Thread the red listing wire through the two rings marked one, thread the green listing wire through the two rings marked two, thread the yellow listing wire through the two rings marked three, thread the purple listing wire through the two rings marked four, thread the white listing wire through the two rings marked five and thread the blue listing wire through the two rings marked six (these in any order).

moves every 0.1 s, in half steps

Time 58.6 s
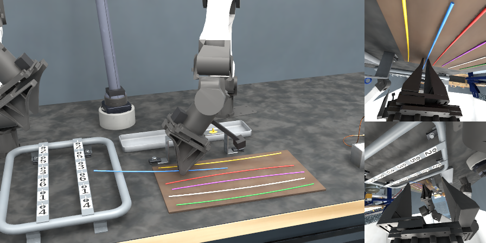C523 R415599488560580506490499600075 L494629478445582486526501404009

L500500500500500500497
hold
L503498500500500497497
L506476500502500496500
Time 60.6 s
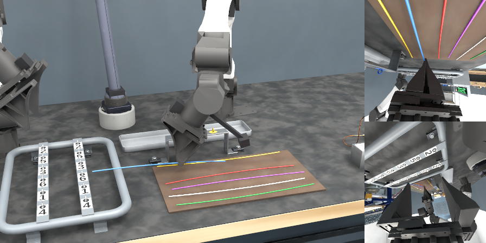C523 R415599488560580506490499600075 L493625479443582500497498400000

L496530501498520507510
L499522501498512504507
hold
hold
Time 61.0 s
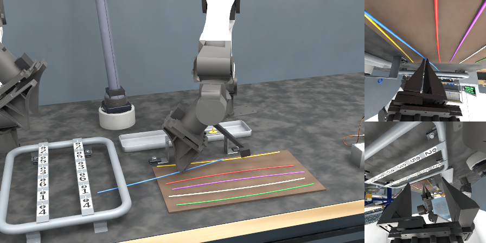C523 R415599488560580506490499600075 L493628479442581503490497400004

L497502500500500503506
hold
hold
hold
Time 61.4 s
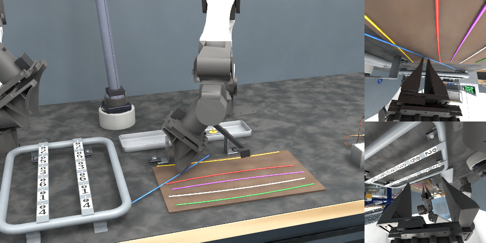C523 R415599488560580506490499600075 L493628479441581503491497400010

hold
hold
L496486496500496500500
L493472493501490499497
L488476481503472494500
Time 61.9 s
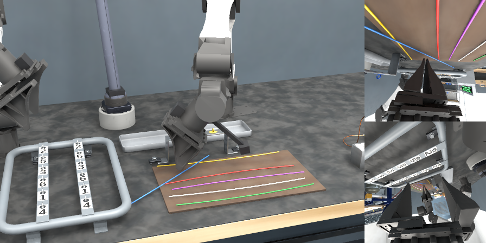C523 R415599488560580506490499600075 L492626479441581501495498400004

L481490471505456490497
L476500465505444487500
L476500462505440487500
L476500462506440486500
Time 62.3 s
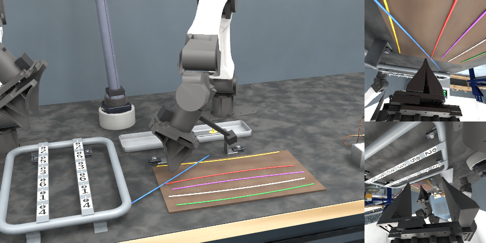C523 R415599488560580506490499600075 L489625473449585487525501403000

L474502464506442486500
L474504464506442486500
L476504465506442486500
L476504465505444487500
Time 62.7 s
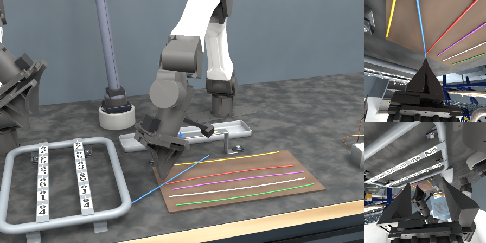C523 R415599488560580506490499600075 L484626466466590474562501422000

L477502470503450489500
L486502483503466492500
hold
L499502499
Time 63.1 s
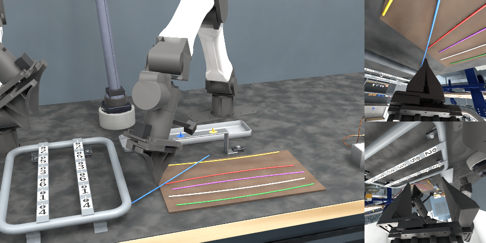C523 R415599488560580506490499600075 L481626463475592469576498435000

hold
hold
L501502501501500499513
hold
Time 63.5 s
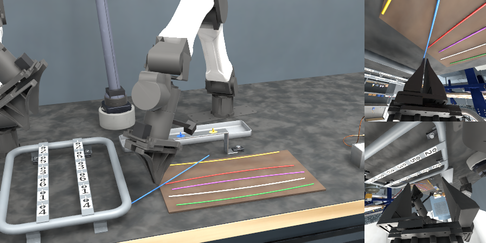C523 R415599488560580506490499600075 L481626463475592469576499435004

hold
L501502501500498500500
L500504500
L493510496
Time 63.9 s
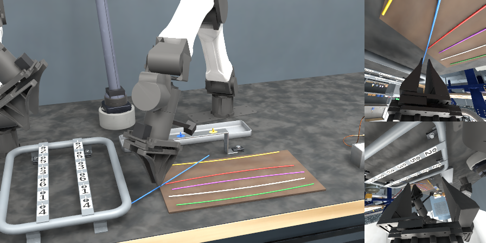C523 R415599488560580506490499600075 L481626463475592469576499435013

L486516491501496501500
L486524491
L492524494
L497518497
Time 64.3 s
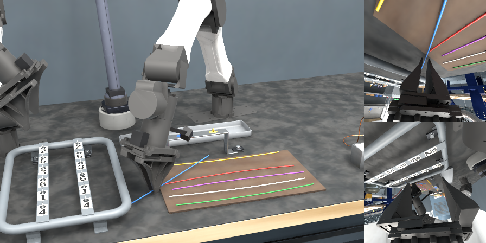C523 R415599488560580506490499600075 L479630462475592470577500436013

hold
hold
L499506499500500500493
hold
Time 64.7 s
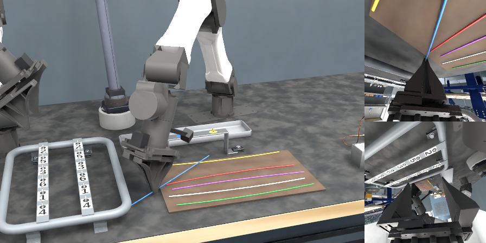C523 R415599488560580506490499600075 L479630461476592469577499436003

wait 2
L497504503
L498498504504500499500
L501496504506502497500
L503492506506502497500
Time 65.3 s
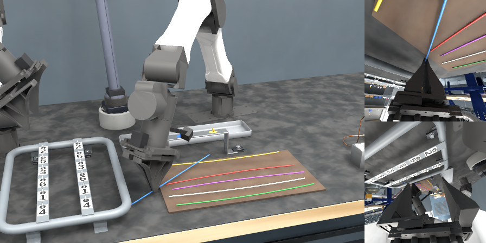C523 R415599488560580506490499600075 L479630462476593471577499436003

L503490506504502496500
L503490506506502495500
L501492504
L501496504503502497500
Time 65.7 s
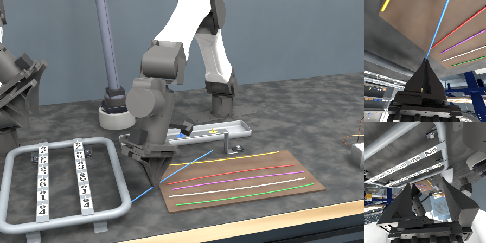C523 R415599488560580506490499600075 L480627462478594473576499435003

hold
hold
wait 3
L511500509501510499500
L519498518501520499500
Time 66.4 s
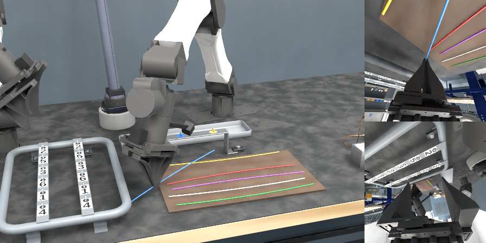C523 R415599488560580506490499600075 L481628463478594475574499433003

L525496529501528499500
L530496532501530499500
L531496534501530499500
L527496532501530501500
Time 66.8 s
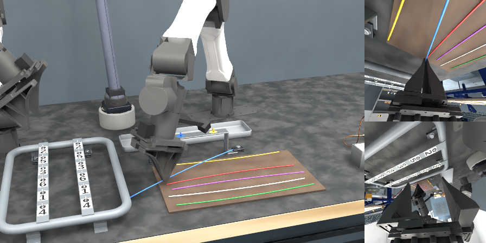C523 R415599488560580506490499600075 L485627468475595479562499421003

L523496533501532501500
L519498532501532501500
L517498530501532501500
L517498530501532501500
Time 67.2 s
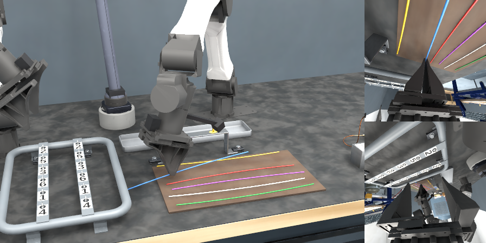C523 R415599488560580506490499600075 L490627474470594486543500410003

L515494530500530503500
L509490527498526507500
L501476518495518515500
L488464511495510524500
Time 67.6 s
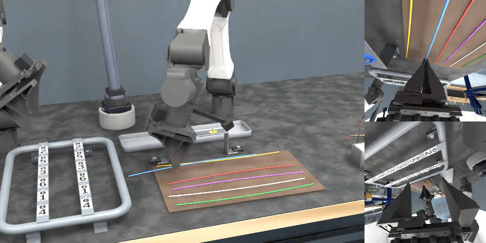C523 R415599488560580506490499600075 L491624478463592489529500404003

L460466499495504524500
L431478488494502520500
L414490479494500514500
L409504476497500511500
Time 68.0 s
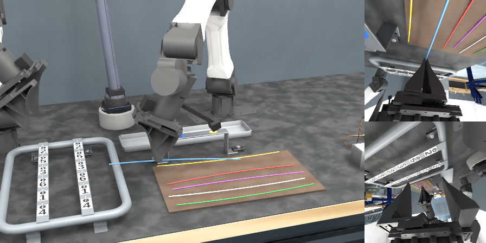C523 R415599488560580506490499600075 L479621476452587486528500404003

L430522481
L455532490498500504525
L477526496500500503500
hold
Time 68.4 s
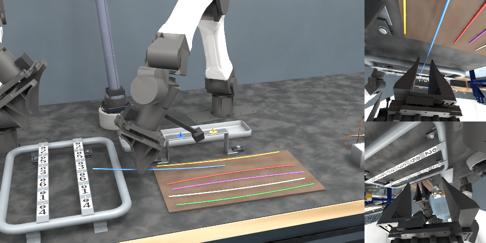C523 R415599488560580506490499600075 L471625474450585486528501404028

L496506498
L500502500
L510490502
L524480505
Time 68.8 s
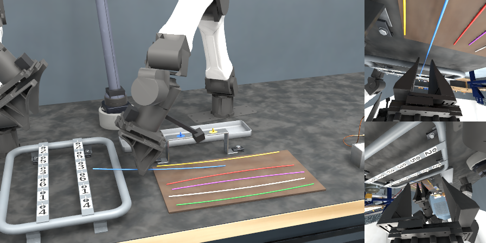C523 R415599488560580506490499600075 L472624474450586486528501404028

L542482513498500504500
L556494519498500507500
L571504524500502508500
L579508522498502510500
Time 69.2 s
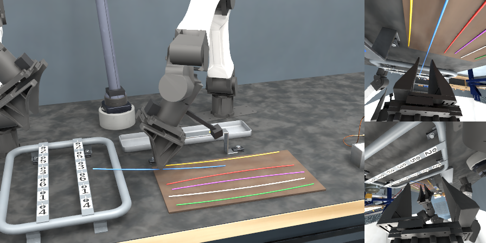C523 R415599488560580506490499600075 L484624478447584486528502404028

L570508519497502508500
L556506513497500508500
L531502507
hold
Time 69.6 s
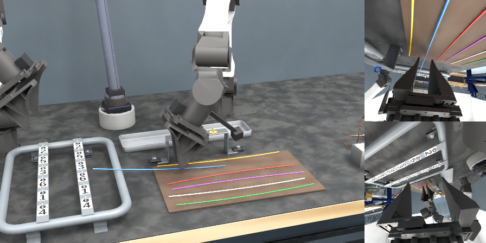C523 R415599488560580506490499600075 L493625480444581485528502404028

L503498500
hold
L497500500499502501493
L496512501500504500500
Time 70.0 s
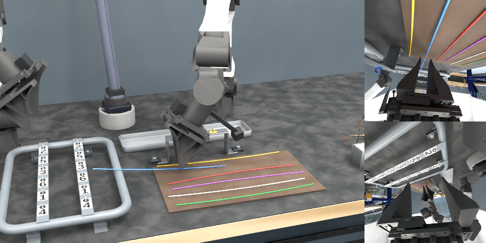C523 R415599488560580506490499600075 L493625481444582485528502404021

L496524501500504500493
L496524501500504500500
L496516498
L497506497500502500500
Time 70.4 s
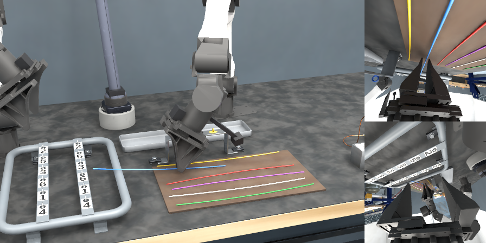C523 R415599488560580506490499600075 L493629481444582486526502404013

hold
hold
L500500500500500500493
hold
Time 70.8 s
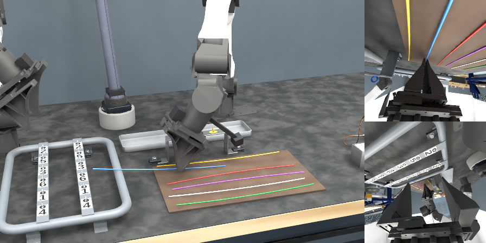C523 R415599488560580506490499600075 L493629481444582486526502404003

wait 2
L500498500
L503478500500502497500
L507458502502502493500
L514448500502502490500
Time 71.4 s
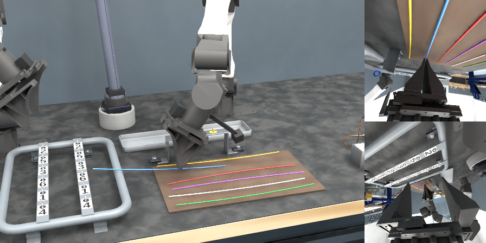C523 R415599488560580506490499600075 L493625481445583487526502403003

L517454501502502487500
L507478496502502490500
L496502493502500493500
L492510494
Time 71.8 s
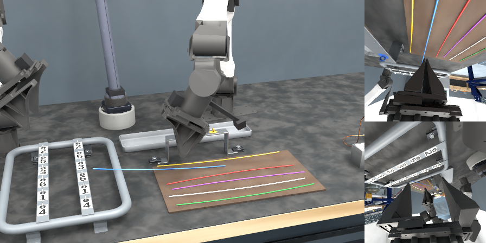C523 R415599488560580506490499600075 L494620480450586489525502403003

hold
hold
hold
L500500497499500499524
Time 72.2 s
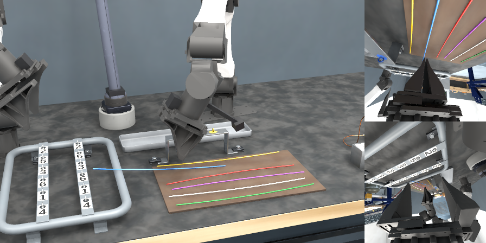C523 R415599488560580506490499600075 L494621480451586489525502403003

hold
hold
hold
L500504497499500501500
L496516498497498508500
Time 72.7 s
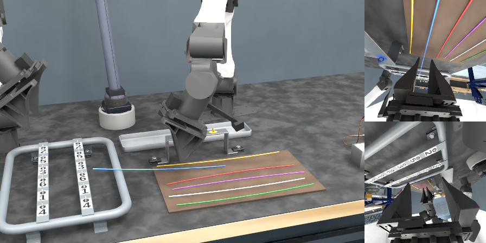C523 R415599488560580506490499600075 L494621480451586489525502403027

L491530503497498517500
L491540503497498514500
L494538500497500508500
L497526500
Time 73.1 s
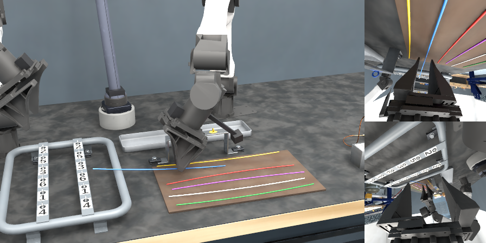C523 R415599488560580506490499600075 L493628480445582487526502403027

L499514501
hold
L497502500501500501497
hold
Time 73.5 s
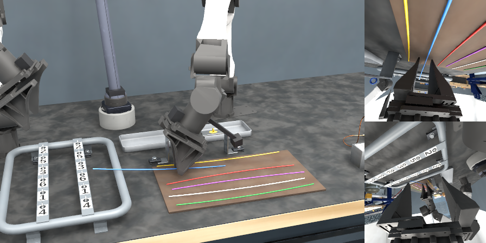C523 R415599488560580506490499600075 L493629480444582487526502403024

L500502500501500501497
hold
L499500501500500500497
hold
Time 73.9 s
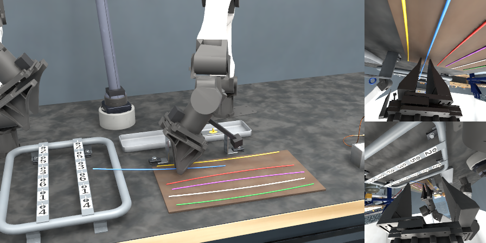C523 R415599488560580506490499600075 L492629480444582487526502403018

L501502501500500500497
hold
L501502501500500500497
hold
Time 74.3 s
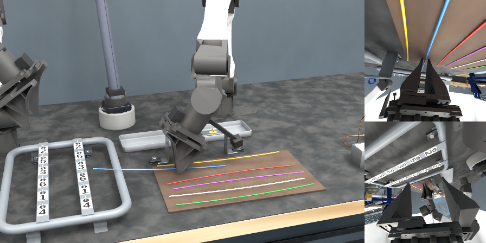C523 R415599488560580506490499600075 L492629480444582486526501403012

L500502503503500500497
hold
L500500503501500499497
hold
